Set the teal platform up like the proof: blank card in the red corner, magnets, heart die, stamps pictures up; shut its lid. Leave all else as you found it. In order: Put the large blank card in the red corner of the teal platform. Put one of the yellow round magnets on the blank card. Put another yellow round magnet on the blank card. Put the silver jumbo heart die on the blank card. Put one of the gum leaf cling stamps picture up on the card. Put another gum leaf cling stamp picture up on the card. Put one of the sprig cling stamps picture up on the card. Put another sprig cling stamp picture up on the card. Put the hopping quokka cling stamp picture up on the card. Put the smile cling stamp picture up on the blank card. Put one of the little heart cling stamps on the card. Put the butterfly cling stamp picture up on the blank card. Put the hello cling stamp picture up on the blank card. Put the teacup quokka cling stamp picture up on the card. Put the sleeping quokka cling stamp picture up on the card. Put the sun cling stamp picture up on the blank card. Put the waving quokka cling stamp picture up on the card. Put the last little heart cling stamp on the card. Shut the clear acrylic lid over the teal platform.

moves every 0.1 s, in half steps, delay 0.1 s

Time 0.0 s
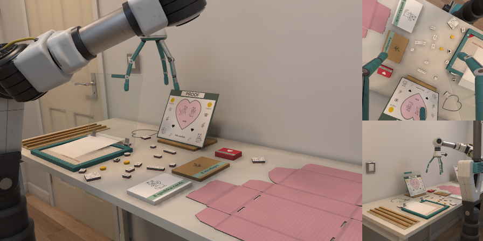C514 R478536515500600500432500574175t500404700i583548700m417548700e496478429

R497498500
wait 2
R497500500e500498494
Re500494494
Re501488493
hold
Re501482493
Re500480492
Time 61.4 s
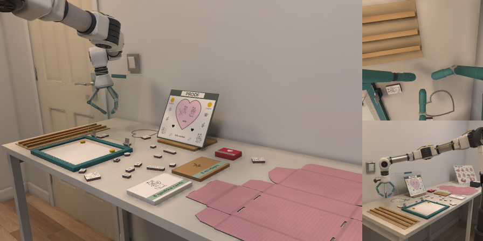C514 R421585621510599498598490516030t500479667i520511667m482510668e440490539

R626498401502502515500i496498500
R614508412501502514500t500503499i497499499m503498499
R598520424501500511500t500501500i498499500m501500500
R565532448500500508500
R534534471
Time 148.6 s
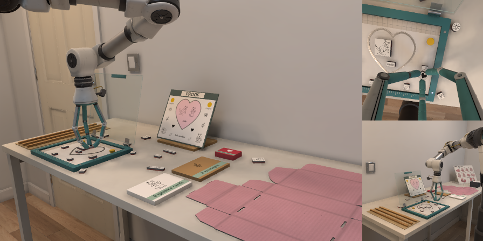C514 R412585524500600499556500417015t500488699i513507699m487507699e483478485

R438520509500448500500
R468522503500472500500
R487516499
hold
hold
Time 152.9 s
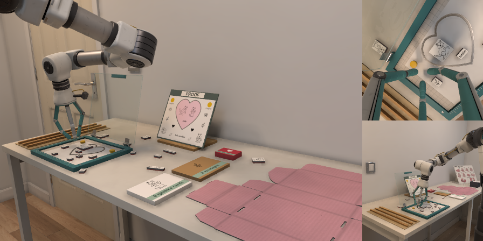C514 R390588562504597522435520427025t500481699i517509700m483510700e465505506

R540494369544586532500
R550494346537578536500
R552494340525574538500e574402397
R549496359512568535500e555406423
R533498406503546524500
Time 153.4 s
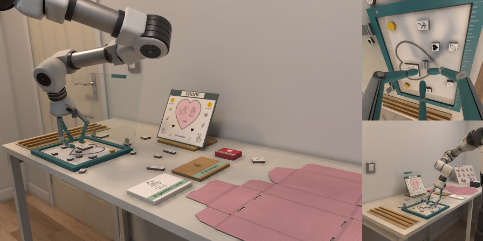C514 R400587534503590544401510487025t500481699i517509700m483510700e480493483

R516498452
hold
hold
hold
hold
hold
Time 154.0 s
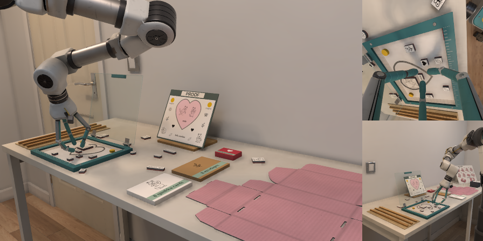C514 R402587528503590543400504497025t500481699i517509700m483510700e481489480

hold
hold
R497498500
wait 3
R500498503 B498501500
R502498510 B495502500
R504498517 B492504500
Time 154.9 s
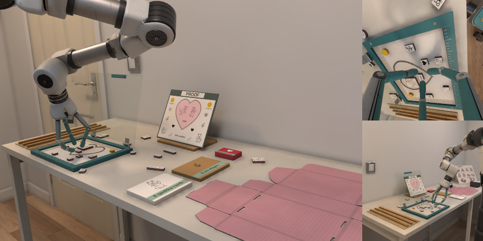C514 R402587528503590543400504497025t500481699i517509700m483510700e481489479

R505498521 B490504500
R506498527 B488505500
R507498531 B487506500
R509498532 B486507500
R510498533 B486506500
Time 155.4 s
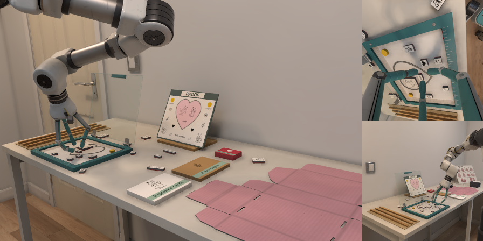C514 R402587528503590543400504497025t500481699i517509700m483510700e479488474

R509498535 B485506500
R512498535 B486506500
R510498533 B487506500
R509496529 B489505500
R507498525 B490504500
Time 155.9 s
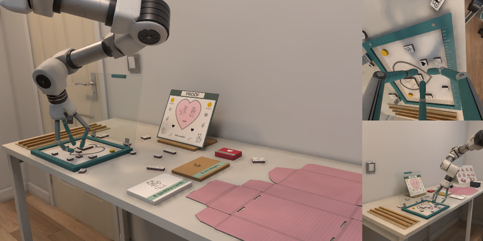C514 R402587528503590543400504497025t500481699i517509700m483510700e477487469

R505498518 B493503500
R503498511 B495502500
R500498506
hold
hold
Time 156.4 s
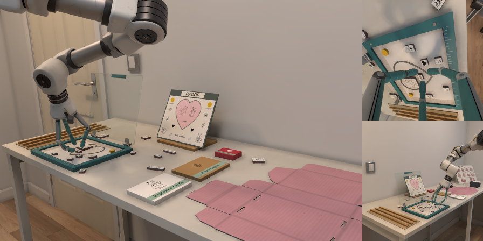C514 R402587528503590543400504497025t500481699i517509700m483510700e476487466

hold
hold
hold
R501498487500506503500
R504498477502510504500
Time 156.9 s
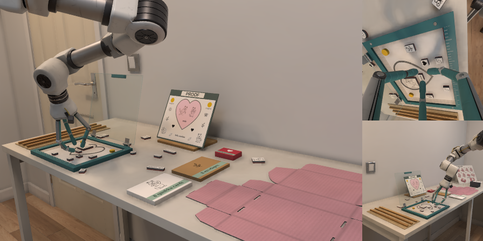C514 R403587528503590543400504497025t500481699i517509700m483510700e476487466

R508498470500514506500
R510496468500514506500
R510498468500514506500
R508498470502514507500
R507498468502514507500e509480475
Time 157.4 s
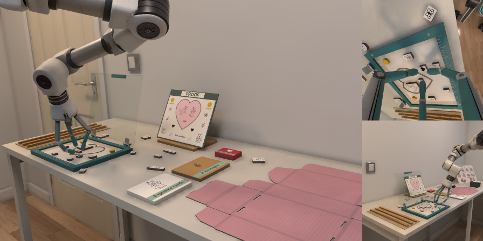C514 R405587523503590543400500507025t500481699i517509700m483510700e477484464

R505498470500514506500e508492467
R503500473500512506500e508504456
R503498476500512506500e507506450
R506498478502510504500e506506449
R507498477502510504500e504502450
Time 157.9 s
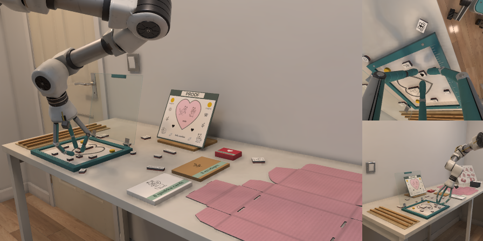C514 R406587517503590543401495516025t500481699i517509700m483510700e479485455

R509498478502510504500e504498450
R507498480502510504500e505496453
R507498480502510504500e500498455
R506500478500510503500e504496460
R507500474500514506500e502496450
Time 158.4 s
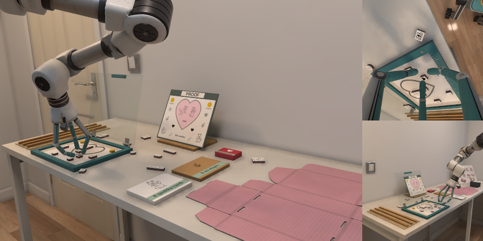C514 R408587513503590544403492523025t500481699i517509700m483510700e479487444

R514500461500520508500e497498419
R518500447502526513500e490498383
R522500439502528513500e480502358
R522500442502528513500e463512343
R521500446501526511500e434534317
